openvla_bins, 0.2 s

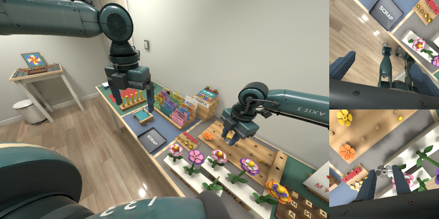R 260 120 450, 1 79 62, 29 59 -75, 32. L -99 -16 361, 0 79 62, 94 21 -26, 110. Base. Camera 551, 0 -79 -62

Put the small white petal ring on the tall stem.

99 130 108 129 133 131 72 128 128 128 128 128 128 255 128 128 128
